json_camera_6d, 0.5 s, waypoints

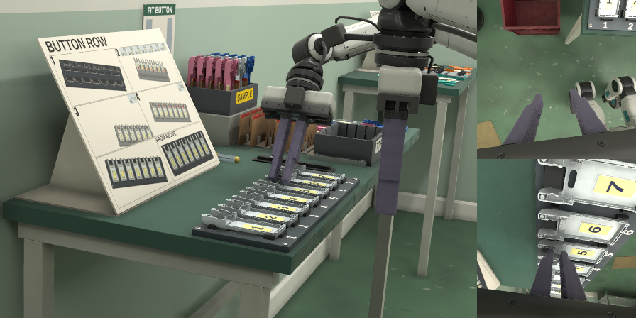R 75 29 1424, -25 90 -34, 93 13 -33, 13. L 184 48 989, -6 97 22, 18 -21 96, 51. Base. Camera 379, 6 -97 -22
{"right": {"position": [0.075, 0.029, 1.424], "rotation": [0.256, 0.407, 0.877, 0.933, 0.135, -0.335], "gripper": 0.013}, "left": {"position": [0.184, 0.048, 0.989], "rotation": [-0.981, -0.099, 0.166, 0.184, -0.210, 0.960], "gripper": 0.051}, "base": [0.000, 0.000, 0.000]}

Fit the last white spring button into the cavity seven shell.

{"right": {"position": [0.078, -0.013, 1.469], "rotation": [0.267, 0.408, 0.873, 0.927, 0.139, -0.348], "gripper": 0.013}, "left": {"position": [0.184, 0.049, 0.989], "rotation": [-0.981, -0.100, 0.166, 0.184, -0.209, 0.961], "gripper": 0.051}, "base": [0.000, 0.000, 0.000]}
